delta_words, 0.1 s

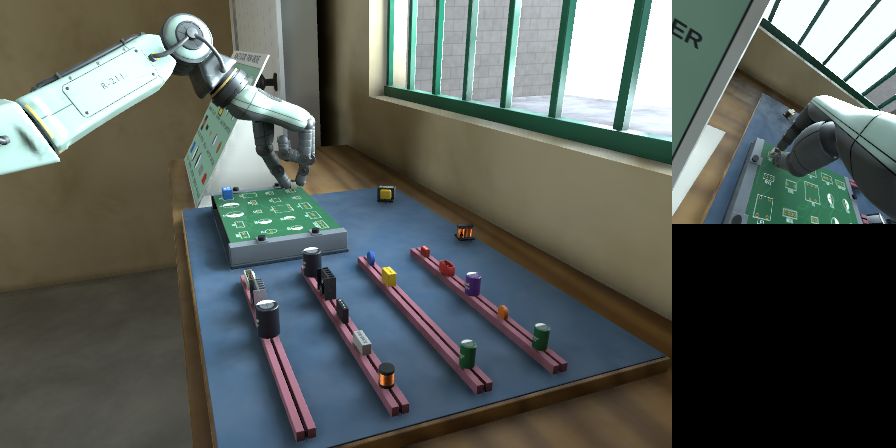R -77 219 813, 11 99 6, 98 -12 16, 0, tips 20 43 149, 22 68 150, 8 53 78, -13 50 69. Base. Camera 291, -1 35 94, 100 2 0

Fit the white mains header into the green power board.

R left 1 down 3t501504499i501495499m500500502r500500502
